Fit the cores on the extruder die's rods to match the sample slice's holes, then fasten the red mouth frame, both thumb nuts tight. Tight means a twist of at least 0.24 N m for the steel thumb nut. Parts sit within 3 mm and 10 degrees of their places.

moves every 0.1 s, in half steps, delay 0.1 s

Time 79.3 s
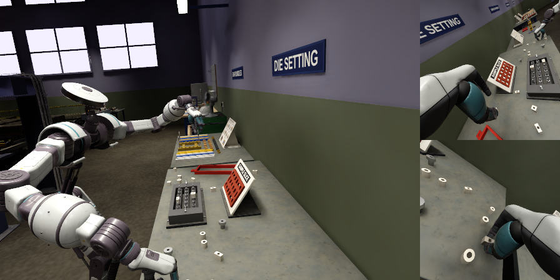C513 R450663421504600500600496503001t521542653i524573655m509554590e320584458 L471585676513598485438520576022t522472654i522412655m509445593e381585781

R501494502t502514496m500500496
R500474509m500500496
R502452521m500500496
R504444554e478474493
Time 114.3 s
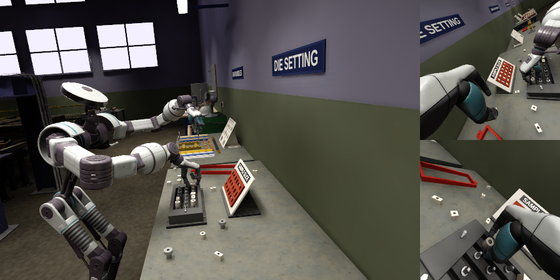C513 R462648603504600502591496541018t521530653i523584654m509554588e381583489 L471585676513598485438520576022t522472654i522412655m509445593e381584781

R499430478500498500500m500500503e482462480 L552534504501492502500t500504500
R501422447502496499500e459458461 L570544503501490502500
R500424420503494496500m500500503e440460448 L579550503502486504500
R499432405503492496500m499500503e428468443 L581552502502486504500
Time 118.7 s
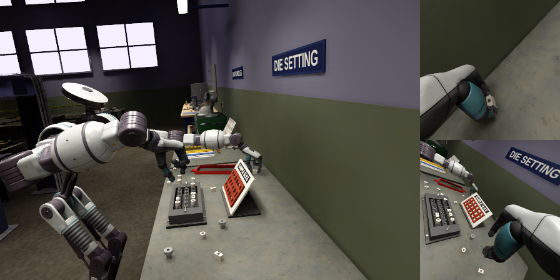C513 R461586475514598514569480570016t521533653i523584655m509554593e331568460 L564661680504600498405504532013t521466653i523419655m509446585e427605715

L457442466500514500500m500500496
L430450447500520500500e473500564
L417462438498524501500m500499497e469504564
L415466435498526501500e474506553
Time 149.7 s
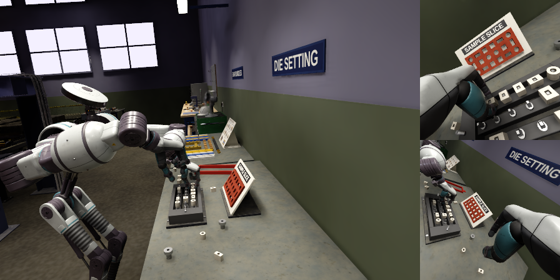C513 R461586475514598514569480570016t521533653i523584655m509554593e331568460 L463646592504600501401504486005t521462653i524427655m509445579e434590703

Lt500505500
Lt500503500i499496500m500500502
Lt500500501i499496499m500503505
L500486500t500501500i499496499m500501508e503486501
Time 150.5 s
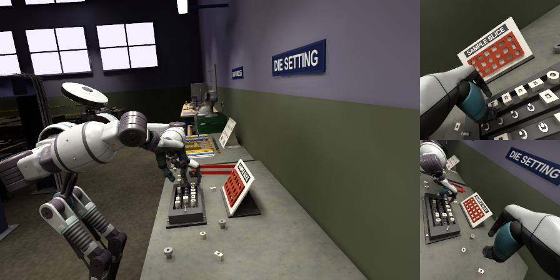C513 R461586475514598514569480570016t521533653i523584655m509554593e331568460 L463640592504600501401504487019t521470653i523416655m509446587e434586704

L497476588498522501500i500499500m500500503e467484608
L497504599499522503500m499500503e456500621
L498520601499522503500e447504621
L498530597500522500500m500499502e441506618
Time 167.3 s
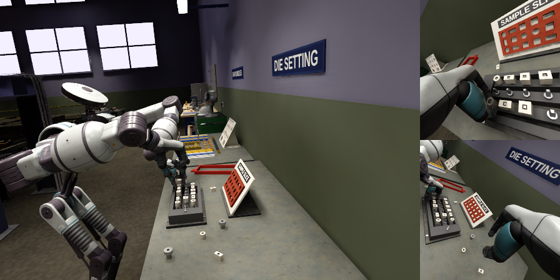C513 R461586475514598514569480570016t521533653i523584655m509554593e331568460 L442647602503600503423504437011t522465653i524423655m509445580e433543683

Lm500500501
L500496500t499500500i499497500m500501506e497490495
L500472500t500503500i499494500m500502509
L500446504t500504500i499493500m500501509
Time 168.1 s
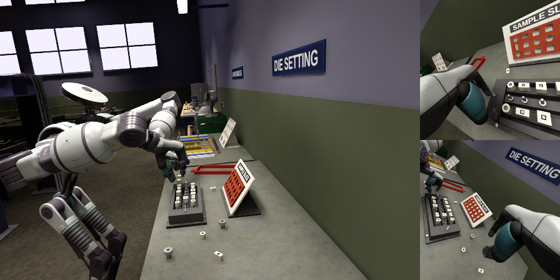C513 R461587475514598514569480570016t521533653i523584655m509554593e331568460 L441635612503600502427504432022t522472653i522413655m509447591e430535692

L483512611501482502500e481502592
L483524611501482502500e479510588
L484530609503482501500e479516584
L484536606503482501500e478524587
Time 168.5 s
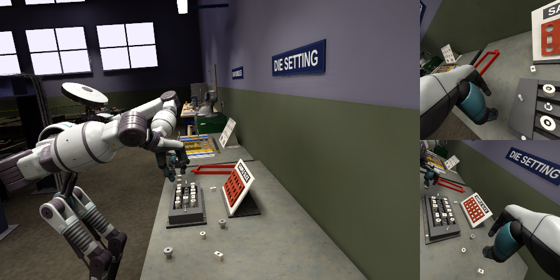C513 R461586475514598514569480570016t521533653i523584655m509554593e331568460 L437638636503600502436503423023t522472653i522412655m509446592e426535712

L483544604503482501500e478530578
L484550597503482501500e479534575
L487556577500486500500e483534557
L491558555500490500500
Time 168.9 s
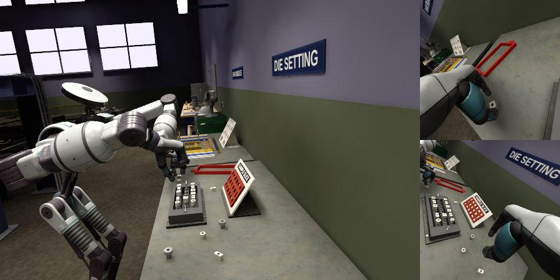C513 R461586475514598514569480570016t521533653i523584655m509554593e331568460 L434647657502600503446504416023t522472653i522412655m509446592e421541730

L497540529
L500518509503498501500
hold
hold
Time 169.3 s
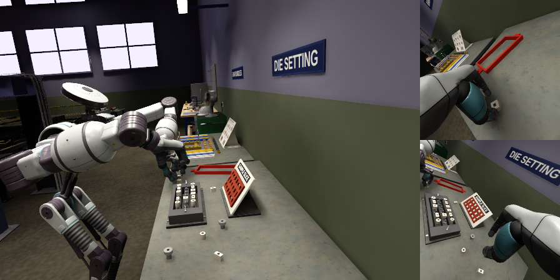C513 R461586475514598514569480570016t521533653i523584655m509554593e331568460 L434655662502600503449504414023t522472653i522412655m509446592e420546735

hold
hold
L499516498t499497500i500503500
L498530496t500496500i501505500
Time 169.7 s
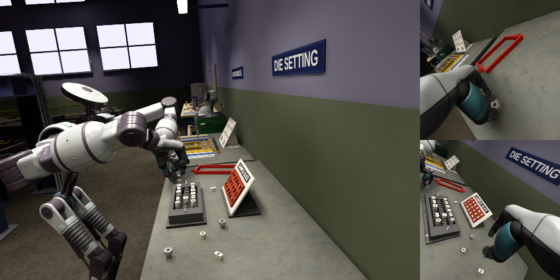C513 R461586475514598514569480570016t521533653i523584655m509554593e331568460 L434655662502600503449504414023t522472653i522412655m509446592e420546734

L499536498500498500500t500496500
L502528499t500496500i501505500e508514493
L500518500i500504500e505508493
Lt500497500i500504500e502500499
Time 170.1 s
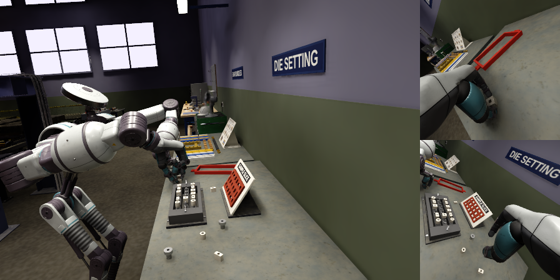C513 R461587475514598514569480570016t521533653i523584655m509554593e331568460 L434661662502600504450504414014t522467653i523418655m509446593e422550732

Lt500497500i500504500
Lt500497500i501504500
Lt500496500i501505500
Lt500499500i500502500
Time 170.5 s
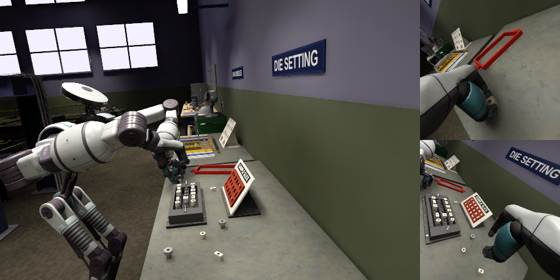C513 R461586475514598514569480570016t521533653i523584655m509554593e331568460 L433662662502600503450504414010t522464653i524422655m509446593e423551732

Lt500494499i500507498m500500498
Lt501489497i502512496m500501496
Lt501487496i502513495
Lt501485496i502514496m500500496
L500496500i502513496m500500496
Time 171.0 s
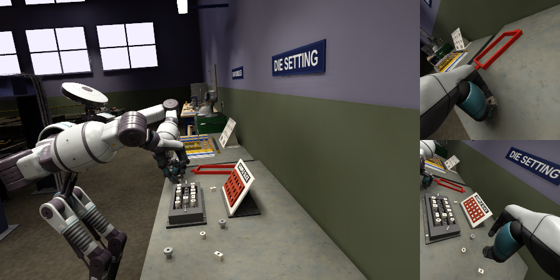C513 R461586475514598514569480570016t521533653i523584655m509554593e331568460 L433662662502600503450504414008t522463653i524424654m509446589e423551732

L502476495500502500500m500500496
L502452483500506500500m500500496
L506440456500516500500e500458479
L509442427500524500500m500500496e511454453
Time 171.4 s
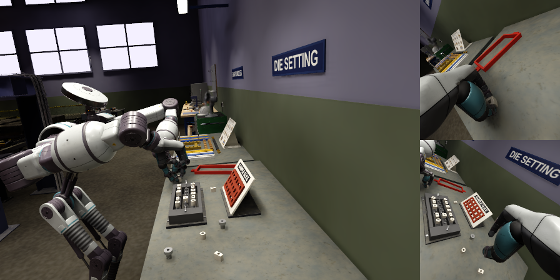C513 R461586475514598514569480570016t521533653i523584655m509554593e331568460 L434657661502600503448504415007t521463653i524424655m509446584e422548732

L512450407500528500500e518458436
L515456401500530500500e519470431
L512466400500530500500t502486496m500499498e519476431
L513468402500530500500e517478430
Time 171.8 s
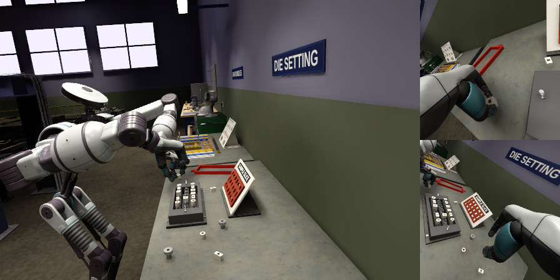C513 R461587475514598514569480570016t521533653i523584655m509554593e331568460 L436646643503600503432504427007t521463653i524424655m509446581e425540720

L512472400498530501500e513478432
L513472398497530499500e512480437
L513476398497530499500e510486433
L515478397497530499500e509490436
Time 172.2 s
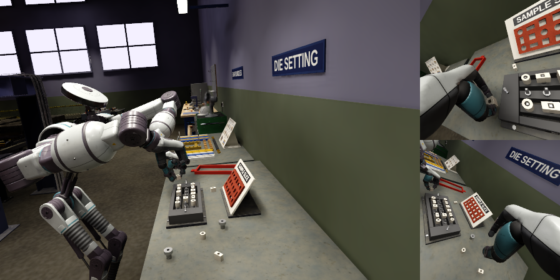C513 R461586475514598514569480570016t521533653i523584655m509554593e331568460 L438639622503600503418504443008t521463653i524424655m509445579e428535704

L515482397497530499500e507490437
L515484397497530499500e506496435
L513488398497530499500e505500438
L515490397497532499500e504502439
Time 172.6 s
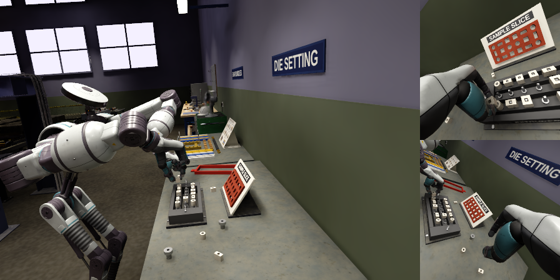C513 R461586475514598514569480570016t521533653i523584655m509554593e331568460 L441636600504600502407504462008t521463653i524424655m509445579e429533690

L515494397497532499500e504506439
L514502399497530499500e504512441
L513516414497524499500e506518447
L511528435497518499500
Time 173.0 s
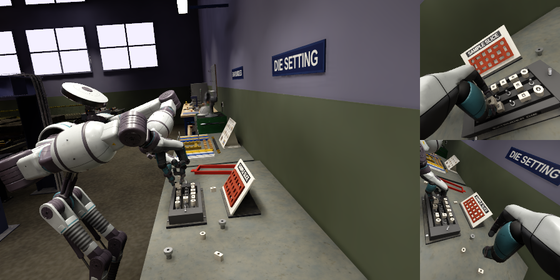C513 R461586475514598514569480570016t521533653i523584655m509554593e331568460 L443634577504600501401504484008t521463653i524424655m509445579e430534676

L507524467t503486496m500499499
L504514491
hold
L499502503
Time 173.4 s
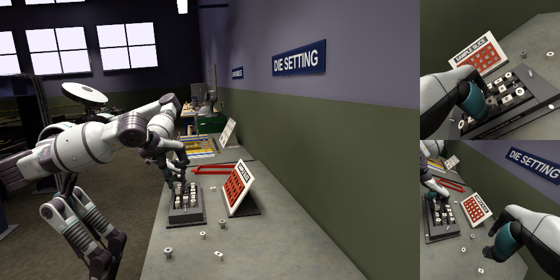C513 R461587475514598514569480570016t521533653i523584655m509554593e331568460 L445639568504600501400504492008t522463653i524424655m509444578e431538669

hold
hold
L501504502
L499510503
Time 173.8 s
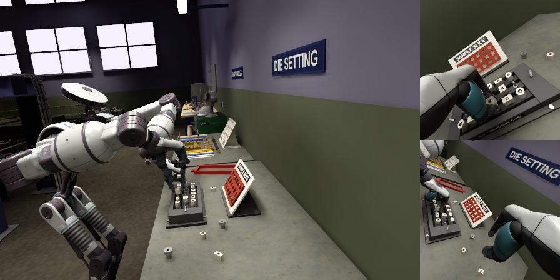C513 R461586475514598514569480570016t521533653i523584655m509554593e331568460 L445639569504600500400504492008t522463653i524424655m509444578e431538670

L497516504500498500500
L498518501
L500518500
L500518500
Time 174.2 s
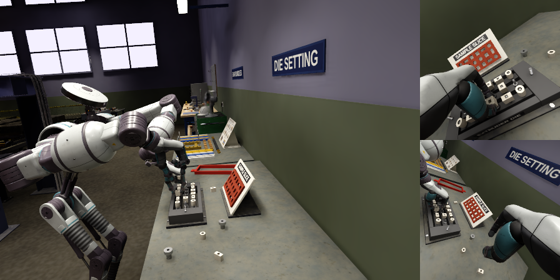C513 R461586475514598514569480570016t521533653i523584655m509554593e331568460 L444642569504600500401504491008t522463653i524424655m509444578e432540669

L500514500
hold
hold
hold
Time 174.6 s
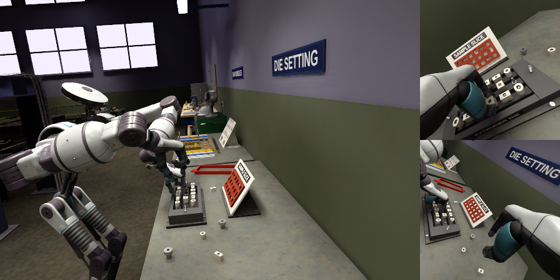C513 R461586475514598514569480570016t521533653i523584655m509554593e331568460 L445645569504600500401504491008t522463653i524424655m509444578e432542669

Lt501493498i501507498
L500502500t499500500i500501500
Lt500501500i500499500
hold
Lt500501500i500499500
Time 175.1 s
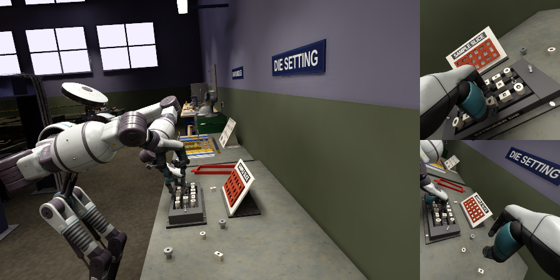C513 R461586475514598514569480570016t521533653i523584655m509554593e331568460 L445645569504600500401504491011t522465653i524422655m509444578e432542669

hold
Lt500503500i499497500
hold
Lt501501500i500498500
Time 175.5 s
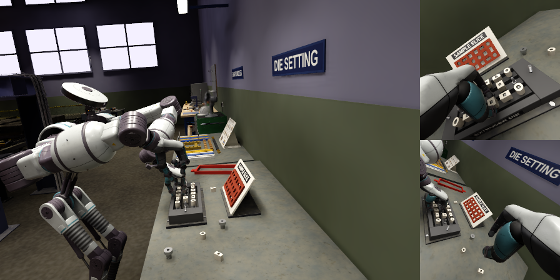C513 R461586475514598514569480570016t521533653i523584655m509554593e331568460 L445645569504600500400504491014t522467653i523420655m509444578e432542669

R502502499 L500494500t500499500i500498500m500501505e497490499
R508512498 L500472500t500499500i500498500m500502509e493474504
R513526495 L500446504500502500500m499501510
R520542494498500501500t500499500 L506428528499510498500t500501500m499500507
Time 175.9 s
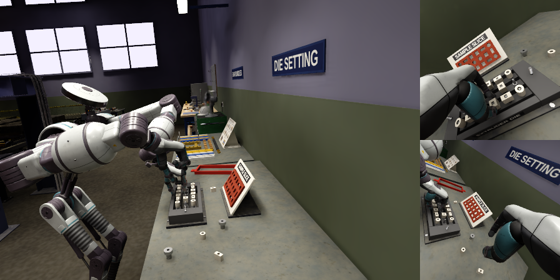C513 R462588475514598514569480570016t521533653i523584655m509554593e332568460 L444641569504600500400504491015t522467653i523418655m509446585e431540669

R527552492496500502500 L514420556498518496500m500500506e484448593
R533558494497498504500 L519424578498522496500m500500503e478448616
R535560493497498504500 L521430589498524496500m500500502e473458631
R534564491495500503500 L522438592499526498500m500500501e467470638
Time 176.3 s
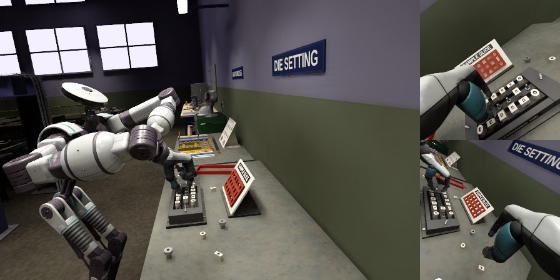C513 R467599473512598513569482571017t521532653i523584655m509554593e337571462 L448625581507600499400507504016t522467653i523417655m509446592e428529686

R533564489495500503500 L522442592499526498500e460480642
R532562487496500502500 L523442594498524496500e453488641
R531564490496498502500 L521446598498524496500e446496640
R534562491495498503500 L521446598498526496500e438502638
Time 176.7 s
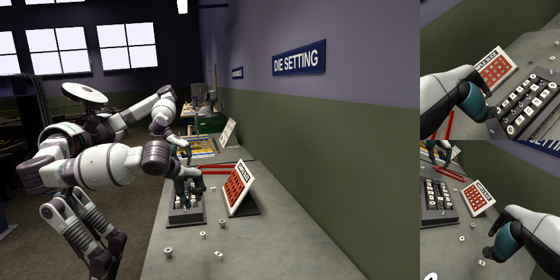C513 R474613470510599511569486571017t521532653i523584655m509554593e344574464 L452613601509600496403510523015t522467653i523417655m509446592e421525715

R534564491 L524448599498526496500e432510632
R531564490495500503500 L524452599498524496500e434538631
R530564488495500503500 L524452599498524496500e433558629
R531564490495500503500 L524454600498524496500e428556619
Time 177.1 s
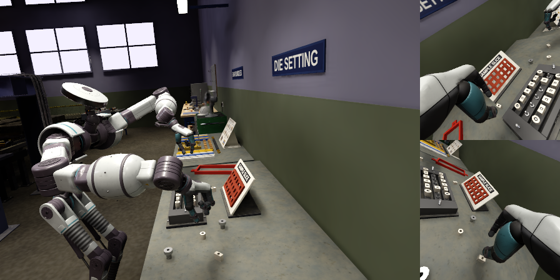C513 R481627468507599508568490572017t521532653i523584655m509554593e353578469 L457602621511599493409513540015t522467653i523417655m509446592e407528744

R534564491496498502500 L524454600496526497500
R531564490496498502500 L524456600497526499500e426558594
R529564491495500503500 L524456600498524496500e430560581
R529566491495500503500 L525460602498524496500e432552568
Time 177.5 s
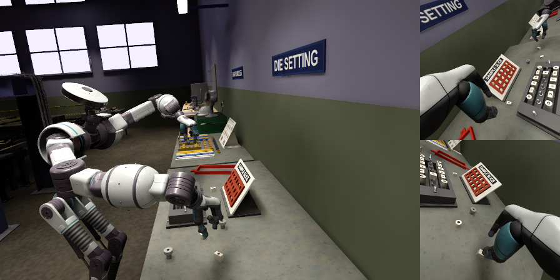C513 R487640466505600506568492573017t521532653i523584655m509554593e364583475 L463592642512599490419516556015t522467653i523417655m509446592e392540767

R527564492495498503500 L525462605498526496500e432540559
R521554493 L525468605498526496500
R513542495 L525474602499524498500
R507528496 L521492586499520498500
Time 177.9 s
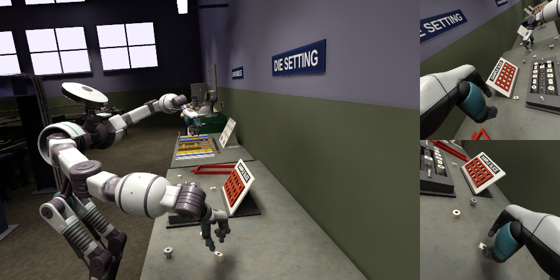C513 R492653464503600504567495574017t521532653i523584655m509554593e375588483 L468584664513598486431519570015t522467653i523417655m509446592e378549781

R504512498 L514504565499514498500
L508510536
R499502498
hold
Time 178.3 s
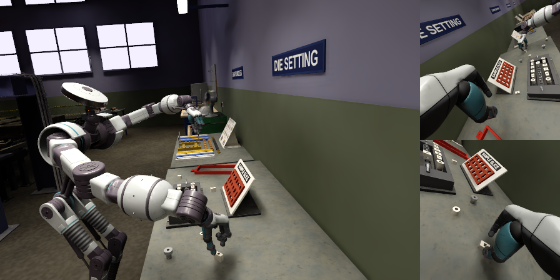C513 R493655464503600503567495574017t521532653i523584655m509554593e377590485 L471584676513598484438521575015t522467653i523417655m509446592e372556785

hold
hold
hold
R499514498t500504500i500498500
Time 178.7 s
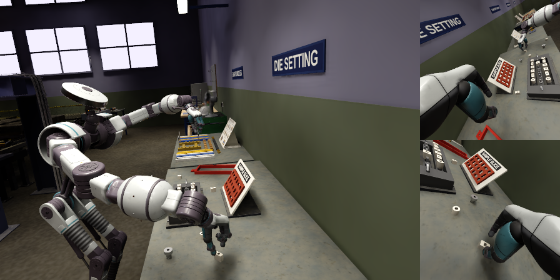C513 R493655464503600503567495574017t521532653i523584655m509554593e377590485 L471585675513598484437520575015t522467653i523417655m509446592e372556785

R501530497t500506500i500496500
R501538497
R502532499t500505500i500496500
R500518500t500505500i500496500
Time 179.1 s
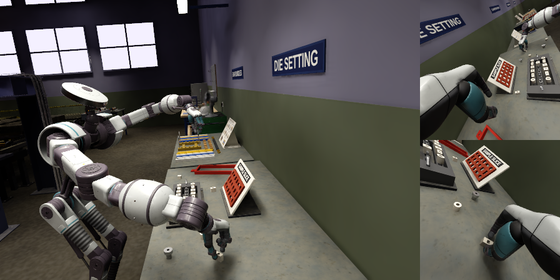C513 R493661463503600504567495574010t521537653i523580655m509554593e378592487 L471585675513598484437520575015t522467653i523417655m509446592e372556785

Ri501496500
Rt500505500i501496500 L498500501
R500500500t500505500i501496500
Rt500501500i499500500
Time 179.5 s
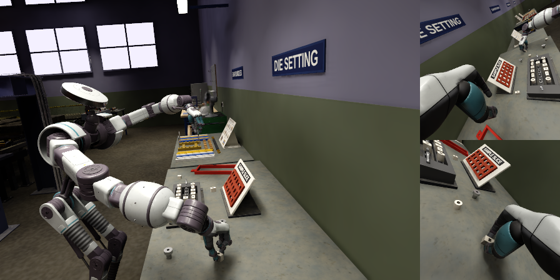C513 R493663463503600503567495574003t521542654i524576655m509554593e378593488 L471585676513598484437520575015t522467653i523417655m509446592e372556785

Rt500505498i500495498m500500499
Rt501510496i501490497m500499496
Rt501514495i502487496
Rm500500496
Ri502487496m500500496
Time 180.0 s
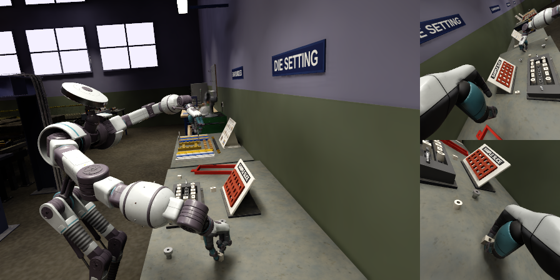C513 R493663463503600503567495574000t521544653i524575654m509553590e379593488 L471585675513598484437520575015t522467653i523417655m509446592e372556785

R498496501m500500496
R498476508m500500496
R494454519500498500500e471472468
R485444549500492500500t502512496m500500496
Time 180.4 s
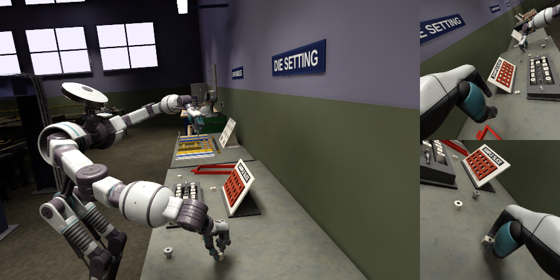C513 R493661464503600503567496574000t521544653i524575654m509554585e377593486 L471585676513598484437520575015t522467653i523417655m509446592e372556785

R475448577500486500500
R471458593500482500500m500500497
R469464598502482499500m500501498e460484467
R471470602503482501500e467484477
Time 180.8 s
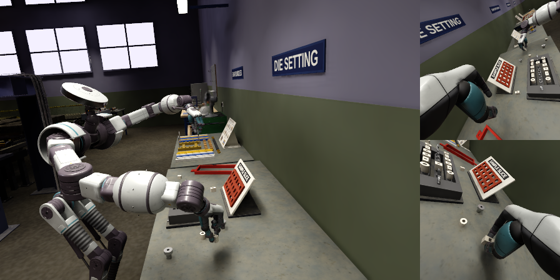C513 R489651478503600502561497579000t521544653i524575654m509554581e366587477 L471585676513598484437520575015t522467653i523417655m509446592e372556785

R469472603503482501500m500502498e475488484 Le496492497
R469478603503482501500e484492488
R469478603503482501500
R469480603503482501500
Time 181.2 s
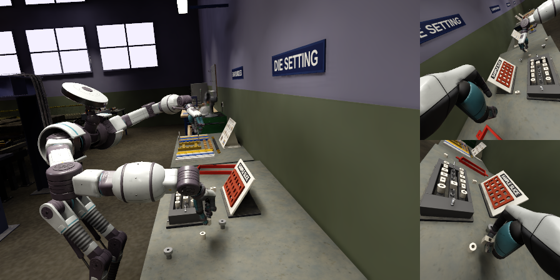C513 R482645500503600503550496587001t521544653i524575654m509556579e360584473 L471585676513598484437520575015t522467653i523417655m509446592e372555785

R469480603503482501500
R469482603501482502500e503490501
R470484605501482502500e509488504
R470484605503482501500e513494507
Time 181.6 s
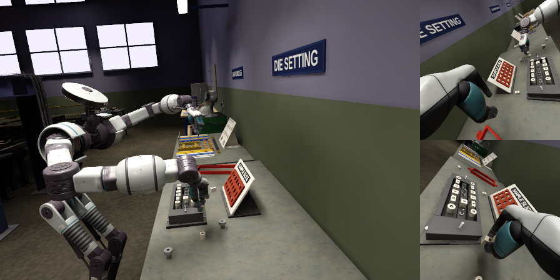C513 R476641521502600503538497592001t521544653i524575654m509556578e359583472 L471585675513598484437520575015t522467653i523417655m509446592e372555785

R469486603503482501500e514496509
R469486603501482502500
R470486605500482500500
R470490605500482500500
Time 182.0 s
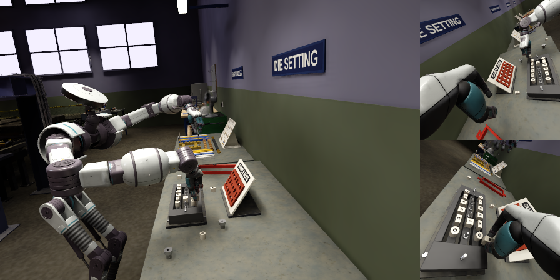C513 R469638543501600503526496596001t521544653i524575654m509556578e362582474 L471585675513598484437520575015t522467653i523417655m509446592e372555785

R469490603503482501500e528498519
R469492603503482501500e533496523
R469492603501484502500e534500525
R468496606501484502500e538502529
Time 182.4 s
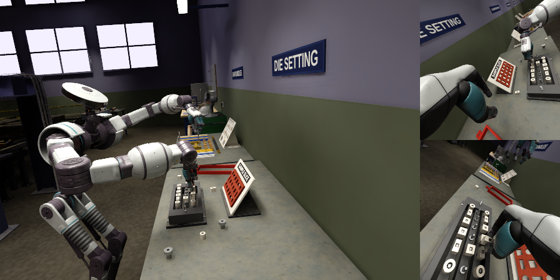C513 R463636566501600504513496599001t521544653i524575654m509556578e368581478 L471585676513598484437520575015t522467653i523417655m509446592e372555785

R467500604500482500500e539502531
R469502603502482499500e541502535
R468506601503484501500e544506540
R474516587501486502500e537510535
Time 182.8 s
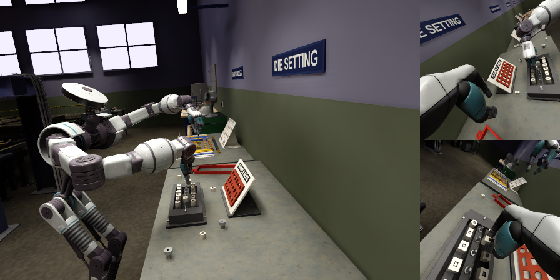C513 R456636588500600503501497600001t521544653i524575654m509556578e377582484 L471585676513598484437520575015t522467653i523417655m509446592e372555785

R480526568500490500500e530514531
R490522537500494500500t503512497e516512517
R497512511e505506504
R499504498
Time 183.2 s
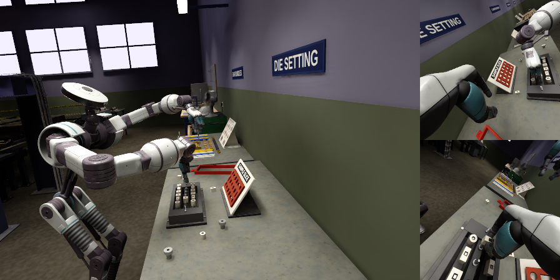C513 R452640603500600503493497600001t521544653i524575654m509556578e384584491 L471585676513598484437520575015t522467653i523417655m509446592e372555785

R499500498502500499500
hold
hold
hold
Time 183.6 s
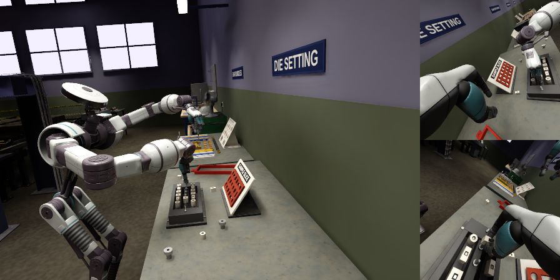C513 R452640602500600504493496600002t522543653i524574654m509556578e384584491 L471585675513598484437520575015t522467653i523417655m509446592e372555785

R499504498500504500500
R499508498500508500500
R499510498
R499510498
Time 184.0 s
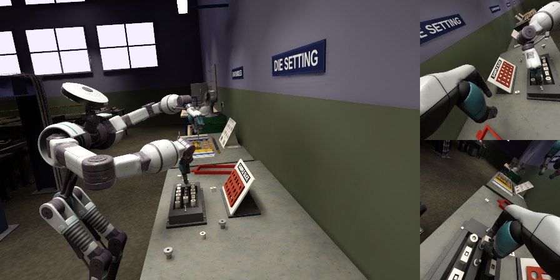C513 R452641602500600504496496600002t522543653i524574654m509556578e383584490 L471585676513598484437520575015t522467653i523417655m509446592e372555785

R500512500
R500512500
R502512499
R500512500
